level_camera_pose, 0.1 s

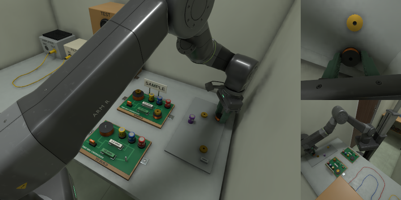R 312 486 468, 1 100 0, -2 0 100, 40. Base. Camera 1310, 3 66 75, 100 -5 0
R578621367501600500498500600040 B500500500

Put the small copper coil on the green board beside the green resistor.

R578621367500600500498500600000
